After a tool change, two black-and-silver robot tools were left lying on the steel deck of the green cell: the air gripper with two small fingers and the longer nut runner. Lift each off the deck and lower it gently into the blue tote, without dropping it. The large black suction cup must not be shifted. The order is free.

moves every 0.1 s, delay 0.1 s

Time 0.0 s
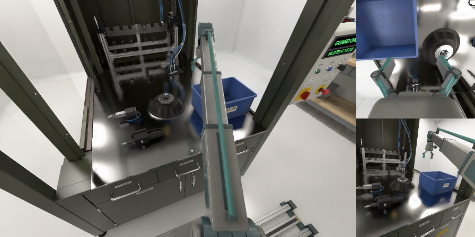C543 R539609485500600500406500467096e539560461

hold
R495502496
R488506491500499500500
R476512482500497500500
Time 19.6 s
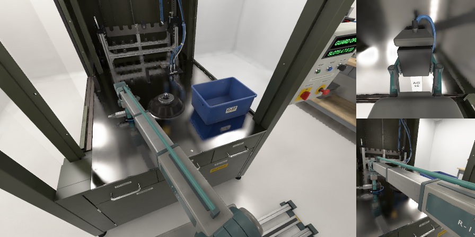C543 R409689467500600500535500406054e423631446

R500492500
R501481500
R504464501
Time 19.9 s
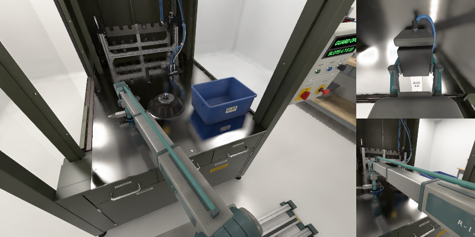C543 R409687467500600500535500406054e423630445

R509449502
R521440505
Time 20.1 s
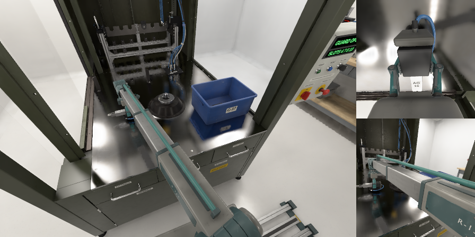C543 R410681467500600500535500406054e424624445

R533439507
R545442510
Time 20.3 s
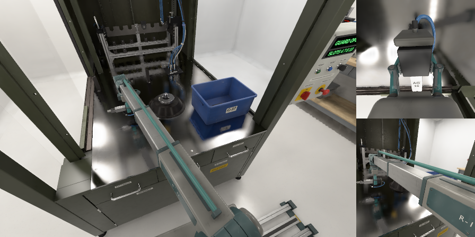C543 R416669468500600500535500406054e427615446

R554447512
R559454514
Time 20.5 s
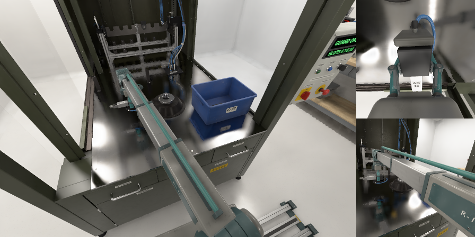C543 R425661470500600500535500406054e435608448

R563459514
R565464515
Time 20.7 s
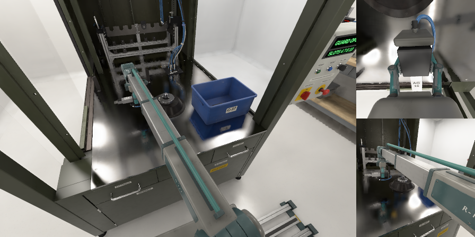C543 R435655473500600500535500406054e443602450

R568467515
R569471516
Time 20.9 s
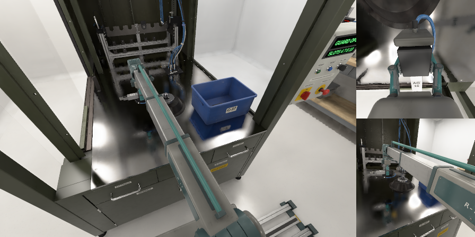C543 R443651475500600500535500406054e453597452

R570474516
R570476516
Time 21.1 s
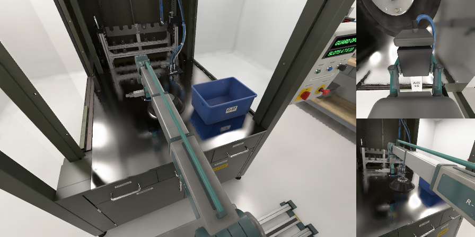C543 R454647477500600500535500406054e463594454

R571479516
R571481517
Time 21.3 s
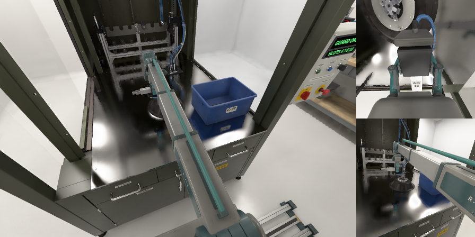C543 R465644480500600500535500406054e473591456

R572482517
R572484517
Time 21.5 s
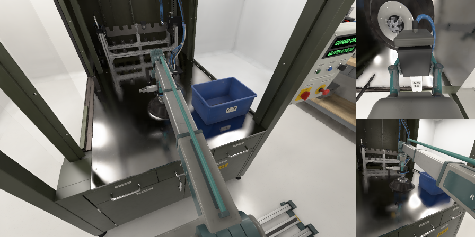C543 R477641483500600500535500406054e483589459

R573486516
R573488516
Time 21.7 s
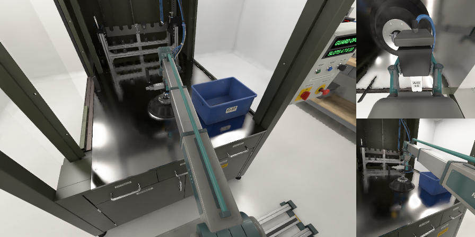C543 R488639485500600500535500406054e493587461

R573489517
R573490517
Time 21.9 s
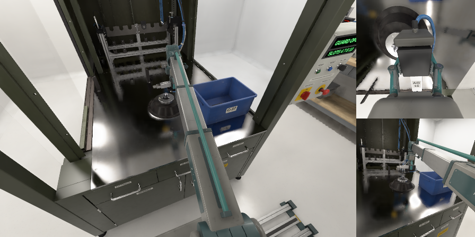C543 R500637488500600500535500406054e504585464

R573491517
R574492517500499500500
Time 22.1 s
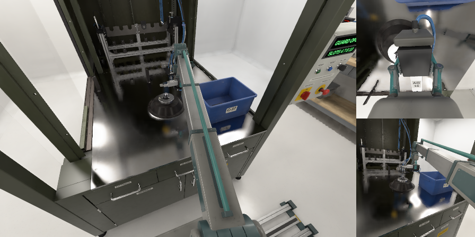C543 R512636491500600500535500406054e514584466

R574493517
R574494517
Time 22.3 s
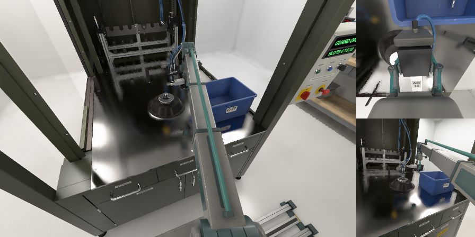C543 R523635494500600500536500407054e525584469

R574495517
R573496516
